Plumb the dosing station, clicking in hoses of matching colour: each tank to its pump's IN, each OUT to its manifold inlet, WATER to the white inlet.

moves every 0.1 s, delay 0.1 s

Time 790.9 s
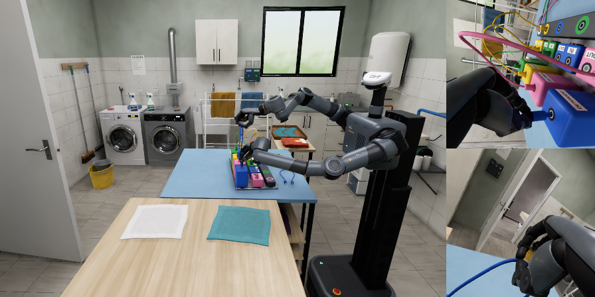C520 R521592586458590509418458538000t518539608i525554609m506545563r486543556e618561646 L526645596440576525479515403000t517464625i524447626m506452625r487453621e623624524

L501505503
L501504503
hold
hold
hold
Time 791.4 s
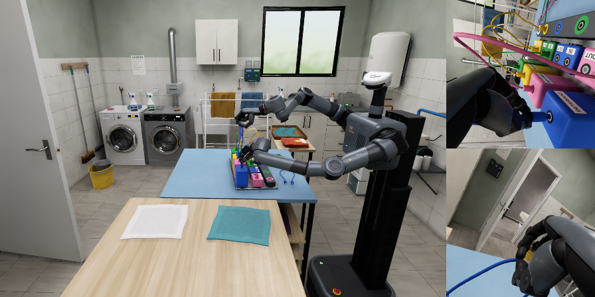C520 R521592586458590509418458538000t518539608i525554609m506545563r486543556e618561646 L527646597440576525479515403000t517464625i524448626m506452625r487453621e623625524

hold
hold
hold
hold
hold
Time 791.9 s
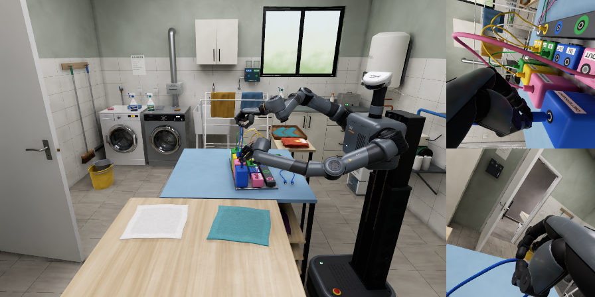C520 R521592586458590509418458538000t518539608i525554609m506545563r486543556e618561646 L527646597440576525479515403000t517464625i524448626m506452625r487453621e623625524

hold
hold
hold
hold
L500507499
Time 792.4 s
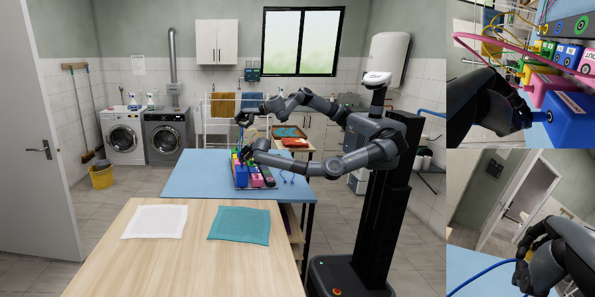C520 R521592586458590509418458538000t518539608i525554609m506545563r486543556e618561646 L527646597440576525479515403000t517464625i524448626m506452625r487453621e623625524

L500512498499500499500
L499516498
L499517499499500498500
L498521499
L496524498498500498500
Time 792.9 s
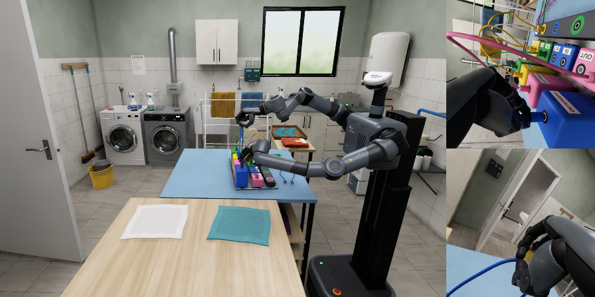C520 R522592586457590509418457538000t518539608i525554609m506545563r486543556e618561646 L527648597440576525479515403000t515463624i524447626m506452625r487453621e623625524

L495525497
L495523496
L495523496498500497500
hold
hold
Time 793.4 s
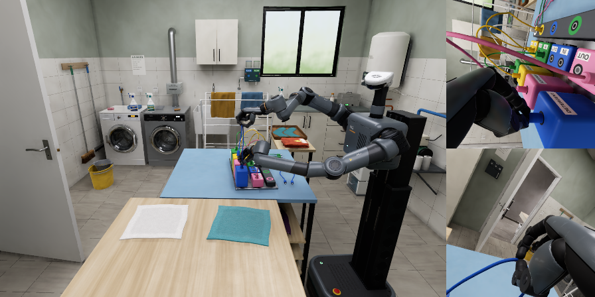C520 R522592586457590509418457539000t518539608i525554609m506545563r486543556e618561646 L527649597441576526478515404000t513462624i524447626m506452625r487453621e623626526

hold
hold
hold
hold
hold
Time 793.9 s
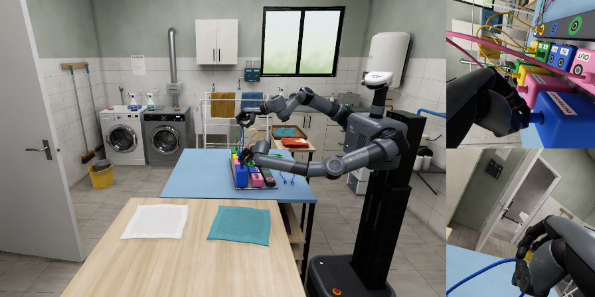C520 R522592586457590509418457539000t518539608i525554609m506545563r486543556e618561646 L527649597441576526478515404000t513462624i524447626m506452625r487453621e623625526

hold
hold
hold
hold
hold
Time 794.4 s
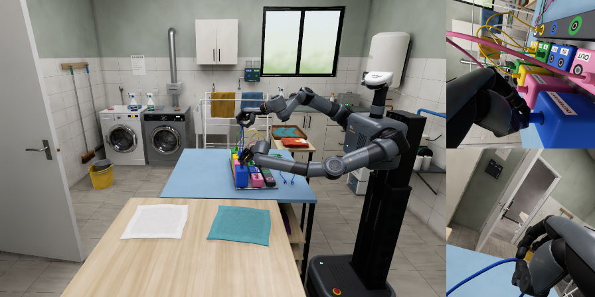C520 R522591586457590509418457539000t518539608i525554609m506545563r486543556e618561646 L527649597441576526478515404000t513462624i524447626m506452625r487453621e623625526

hold
hold
hold
hold
hold
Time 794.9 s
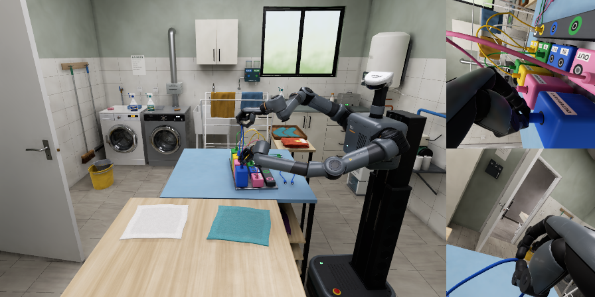C520 R522591586457590509418457539000t518539608i525554609m506545563r486543556e618561646 L527649597441576526478515404000t513462624i524447626m506452625r487453621e623625526

hold
L496517497499500499500
L498510498500500500500t504493498i500505498m500499499r500497501
L499503499t503502500i500496500m500490501r499490501
L500498500t503510500i501485501m500484501r498483501
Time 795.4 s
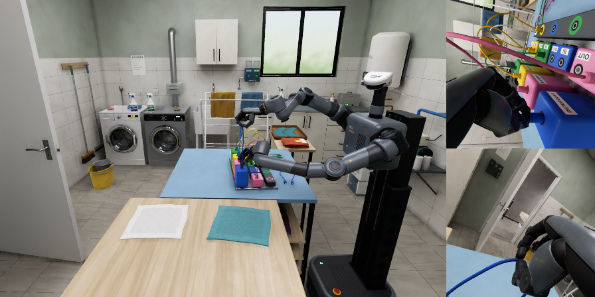C520 R521592586458590509418457538000t518539608i525554609m506545563r486543556e618561646 L527649597440576526478516404000t514462624i524446626m506451625r487451621e623626525

L501496501t503513500i501485499m500484500r499486500
Lt502512500i501487498m500487499r499490499
L503497500t500506500i500496499m500494500r499494499
L505498500t500502500m500498500
R501500500500499500500 L510499498e505509493
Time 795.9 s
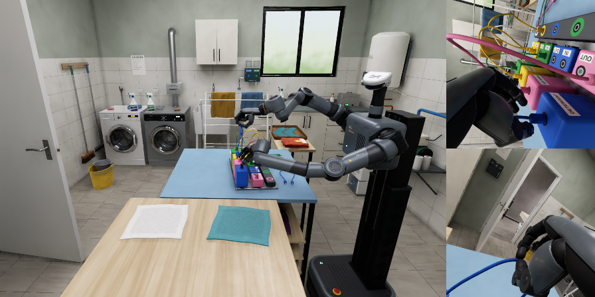C520 R521592586458590509418458538000t518539608i525554609m506545563r486543556e618561646 L528648597441576526478515404027t517475624i526431625m506432625r486433621e623626524

R502500500500497500500 L514499494
R506500500501495499500 L512497490
R509500500502493498500 L507495485
R512500500502490498500 L506492475
R514500500502488497500 L510490467
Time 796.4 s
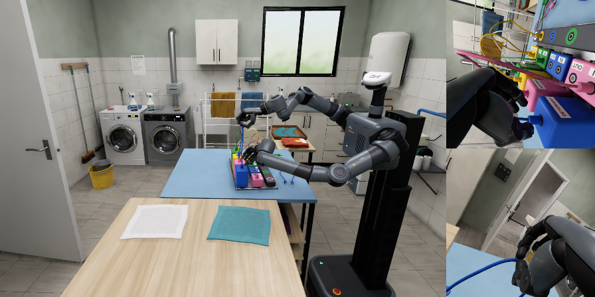C520 R523592586459591507414458530000t518539608i525554609m506545563r486543556e618561650 L533646592440576525478515404027t517475624i525432625m506432625r486432621e626630517

R516500501502485496500 L517492467
R519500501503482496500 L525495471
R522501503503480496500e513496529 L535498478
R523501504503479495500t500508496i499493496 L542501484
R522501506504478495500t500509495i499492495 L547504490
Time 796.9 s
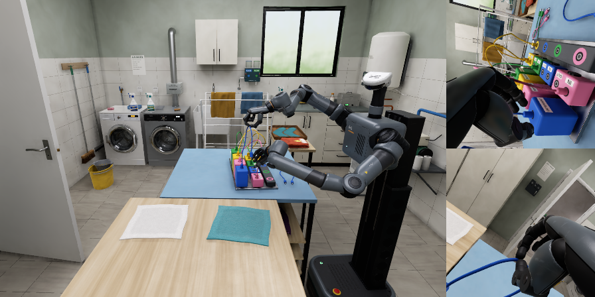C520 R533593586464593500407464499000t518539608i525554609m506545563r486543556e623559664 L546643577440576525479515404027t517475624i525432625m506432625r486432621e635635502

R521503508504478495500t500510495i499491495 L548504496t500501500i500498500m500498500r500498500e530515477
R521504509504478494500t501511494i499490494 L546503504
R520505511504478494500t501512493i499489493 L543500512501498499500t500502500r500498500
R520506513504477495500 L540497522502497499500t500503500i500498500m500497500r500497500
R519507514504477495500 L538494530502497499500t500502500m500498500
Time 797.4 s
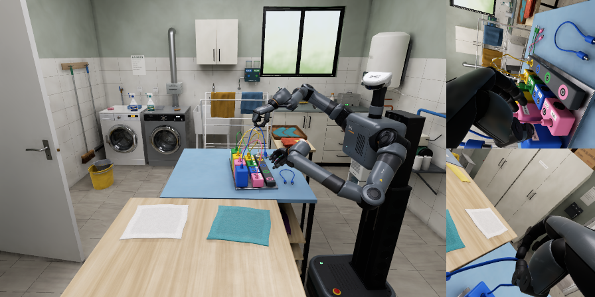C520 R545595591475597494413475458000t518539608i525554609m506545563r486543556e631560678 L571644578440576525481516403030t517476624i526430625m506430625r485430621e650641490

R518507515504478494500 L537492535502496499500t500504500i500496500m500496500r500496500
R517509517505478494500 L536491539502496498500t500502500i500498500m500499500r500498500e495505510
R516510517505479495500 L536490540503496498500t500504500i500496500m500496500r500496500
R516511517504480495500 L536490540503495499500t500502500i500499500m500499500r500499500
R515514517504481495500 L536490539502495499500t500504500i500496500m500496500r500496500
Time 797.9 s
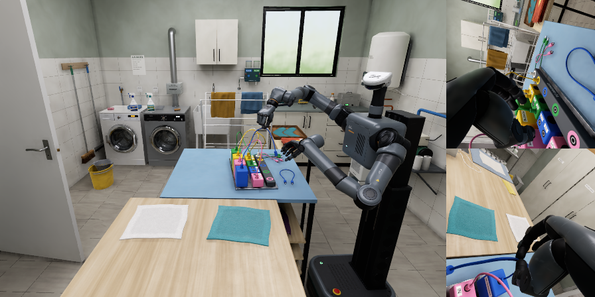C520 R555600600487599494436487424000t518539608i525554609m506545563r486543556e637563688 L591639598439576523490521403038t517481624i526426625m506425625r485425621e650644493

R513516517504482496500e504506507 L534491537502496498500
R512518515503484496500 L526493529502497499500
R511520514502486496500t500510494i499491494 L518495519502498499500
R510523513503488497500t500507496i500494496 L509497509
R508526512503489498500t500506497i500495497 L502499502500500500500
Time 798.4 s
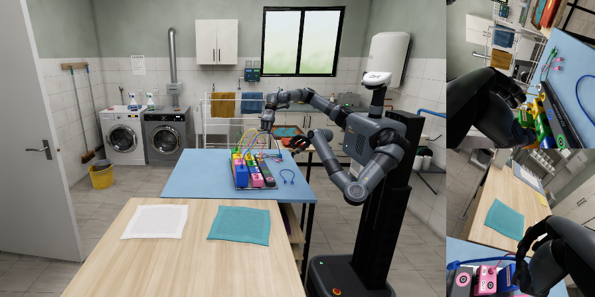C520 R562610609496600497461495408000t518539608i525554609m506545563r486543556e639567692 L604635614439576521497524403045t517484624i526422625m506422625r485422621e643646505

R507527510502491498500 L500501500
R506527509501494497500
R506524508501495498500 L500500500
R505522507501496499500
R504518505501497499500e501502501
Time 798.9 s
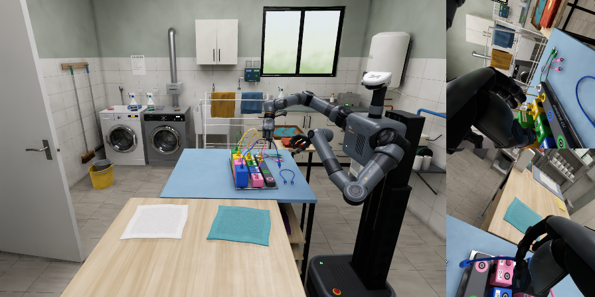C520 R566624614499600499474499403000t518539608i525554609m506545563r486543556e639572695 L604635614439576521497524403045t517484624i526422625m506422625r485422621e643647506

R503514503501498499500
R502510502501498500500
R501508502
R500504501
hold
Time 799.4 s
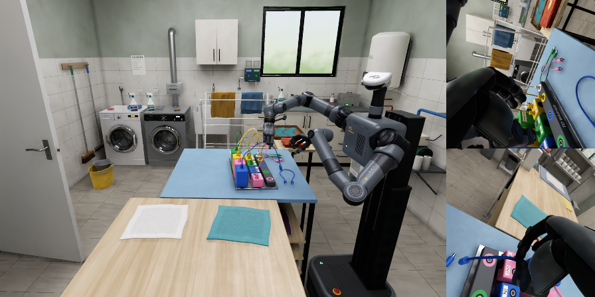C520 R567630616500600500478500403000t518539608i525554609m506545563r486543556e639574695 L604635614439576521497524403045t517484624i526422625m506422625r485422621e643647506

hold
hold
hold
hold
R502500500
